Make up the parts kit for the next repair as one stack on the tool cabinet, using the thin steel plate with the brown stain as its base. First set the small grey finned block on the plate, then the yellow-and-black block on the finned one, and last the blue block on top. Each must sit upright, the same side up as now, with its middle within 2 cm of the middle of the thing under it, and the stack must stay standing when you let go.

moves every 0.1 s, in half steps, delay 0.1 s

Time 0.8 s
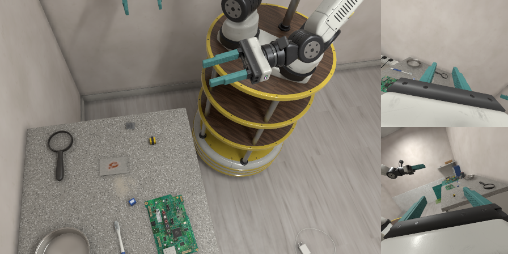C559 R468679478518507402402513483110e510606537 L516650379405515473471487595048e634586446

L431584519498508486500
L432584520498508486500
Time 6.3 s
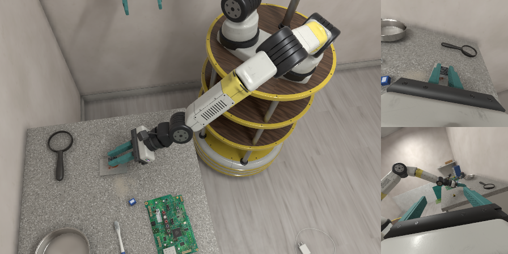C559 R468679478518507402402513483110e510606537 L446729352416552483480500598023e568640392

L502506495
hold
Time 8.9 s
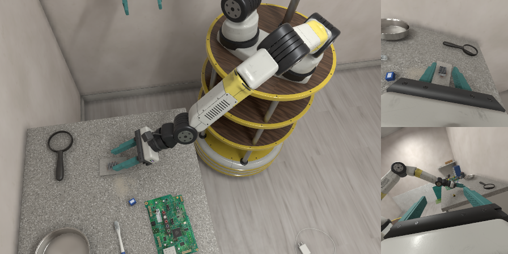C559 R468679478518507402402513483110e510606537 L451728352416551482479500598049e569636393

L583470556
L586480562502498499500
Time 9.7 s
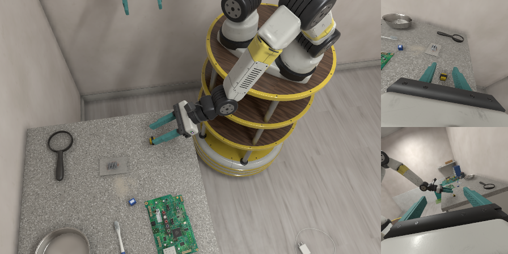C559 R468679478518507402402513483110e510606537 L481725375417552481478500597049e577613409

L499510503
hold
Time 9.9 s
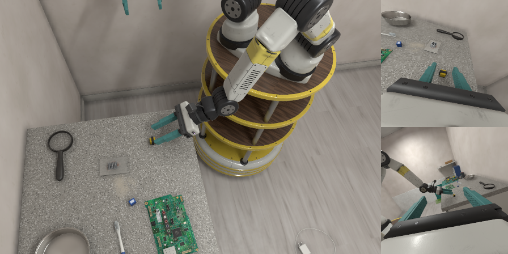C559 R468679478518507402402513483110e510606537 L481727376417552481478500597049e576615408

hold
hold
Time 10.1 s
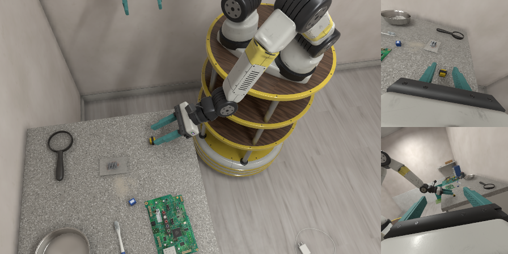C559 R468679478518507402402513483110e510606537 L481728376417552481478500597049e575615408

L500506500
L497514497
L492520497
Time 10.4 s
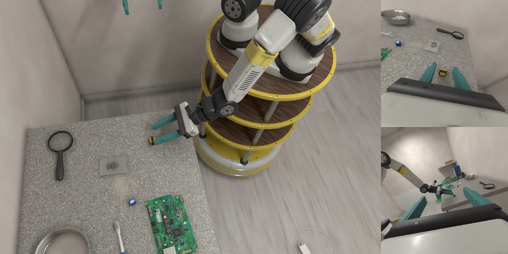C559 R468679478518507402402513483110e510606537 L481728376417552481478500598049e575615408

L490522498e487524482
L491520500500502500500e490522483
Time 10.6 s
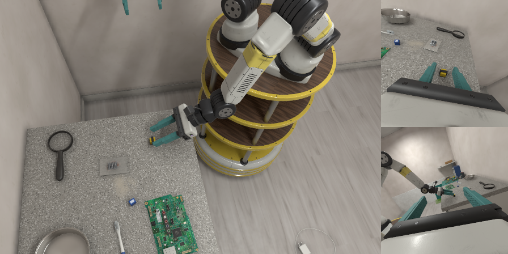C559 R468679478518507402402513483110e510606537 L480731375417552481478500598049e573617407

L495516498
L497512499
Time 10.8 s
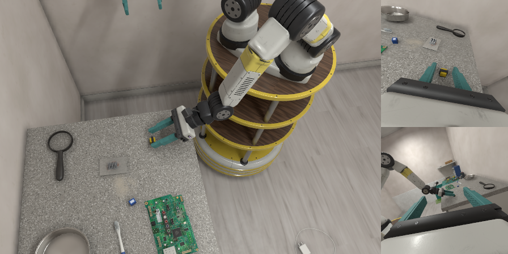C559 R468679478518507402402513483110e510606537 L478733375417552481478500598049e572620405

L500506500500500500469
hold
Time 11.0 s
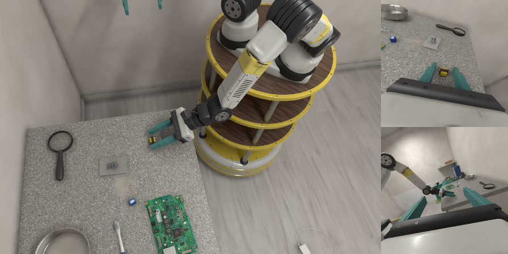C559 R468679478518507402402513483110e510606537 L478735375417552482479500598049e571621405

L503500501
hold
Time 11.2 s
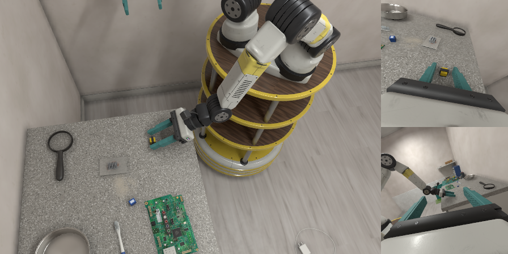C559 R468679478518507402402513483110e510606537 L478735375417552482479500598043e571621405

hold
hold
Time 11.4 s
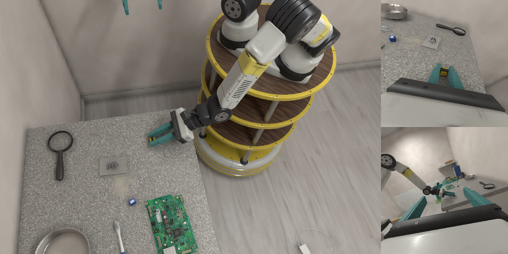C559 R468679478518507402402513483110e510606537 L478735375417552482479500598024e571621405

hold
L503492501
L500482500
L492466493
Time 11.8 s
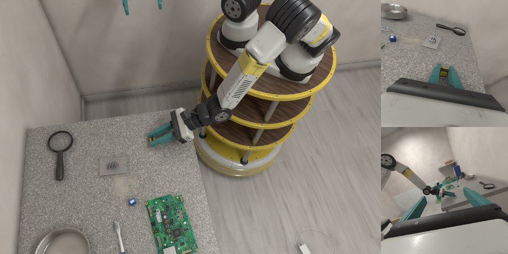C559 R468679478518507402402513483110e510606537 L478735375417553482479500598024e571621405

L481454482
L460454466
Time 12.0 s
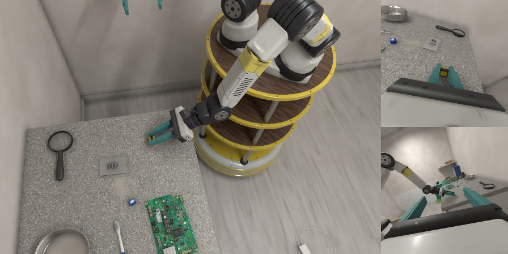C559 R468679478518507402402513483110e510606537 L477732374417552482479500598024e573619406

L441462454501500502500
L430476444
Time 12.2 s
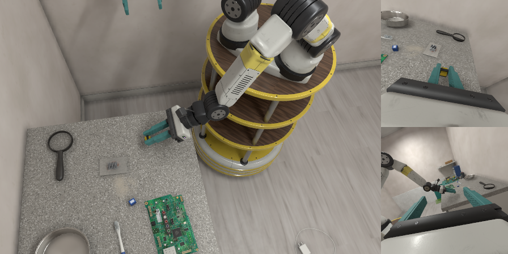C559 R468679478518507402402513483110e510606537 L472727371417552482479500598024e574618405

L427488439
L429496442
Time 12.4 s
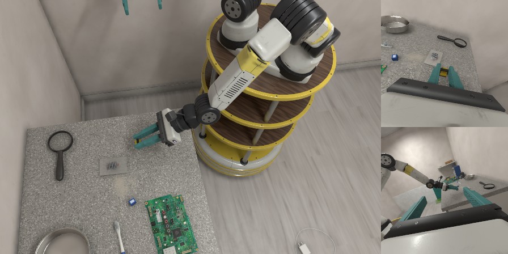C559 R468679478518507402402513483110e510606537 L464724365417552482479500598024e573622402

L434502449
L447508456
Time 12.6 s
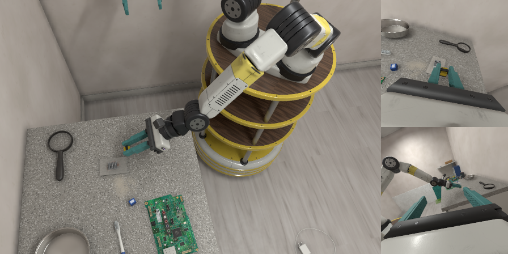C559 R468679478518507402402513483110e510606537 L456724358417552482479500598024e572628398

L461512468
L476510481501498502500
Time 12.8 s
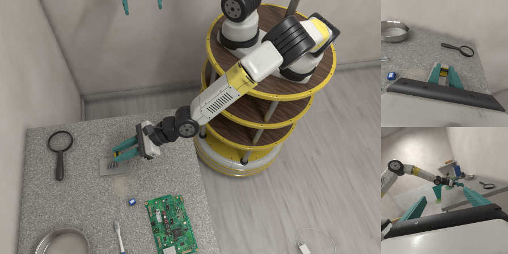C559 R468679478518507402402513483110e510606537 L450725353417553482479500598024e570635393

L488508488
L496504495
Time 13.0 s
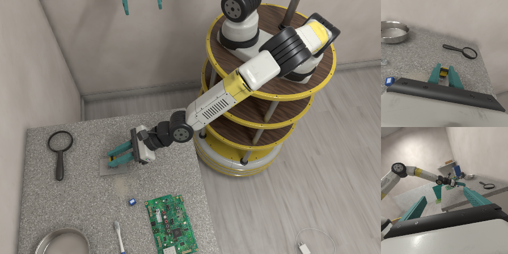C559 R468679478518507402402513483110e510606537 L446727351417552482478499598024e569639391

hold
hold
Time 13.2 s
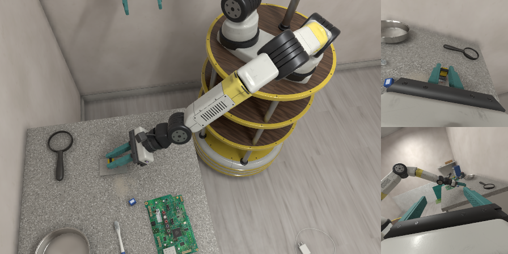C559 R468679478518507402402513483110e510606537 L446727350417552481478499597024e569641390

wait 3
L502498504
hold
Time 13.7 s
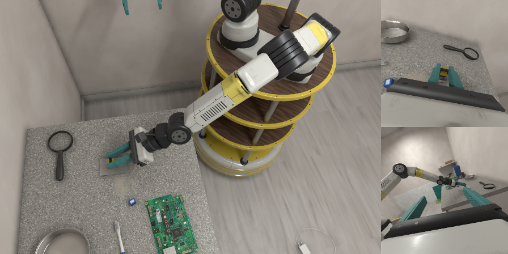C559 R468679478518507402402513483110e510606537 L445727350417552481478499597024e569641390

hold
L503498503
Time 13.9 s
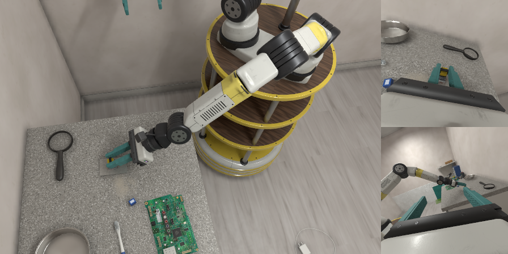C559 R468679478518507402402513483110e510606537 L445727350417552481478499598024e569640391

hold
hold
L503502501
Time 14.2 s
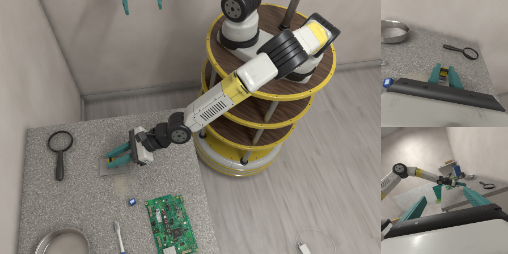C559 R468679478518507402402513483110e510606537 L445727350417552481478499598024e569640391

L503506501
L503510503497500499500
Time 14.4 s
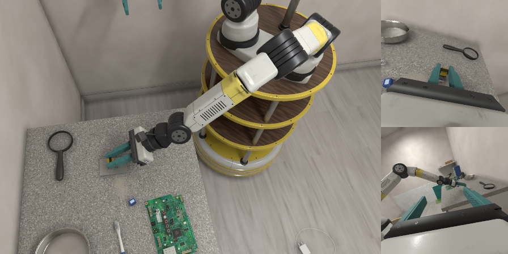C559 R468679478518507402402513483110e510606537 L445728350417552481478499598024e568640391

L505510502
L504506500
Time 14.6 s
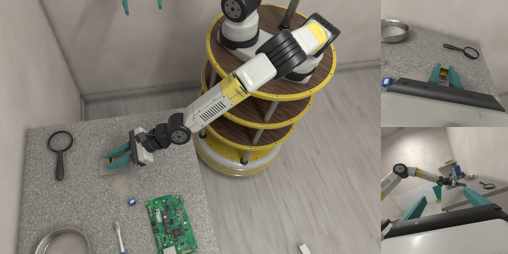C559 R468679478518507402402513483110e510606537 L445729351417552481478500598024e567641392

L504504500
L503502501
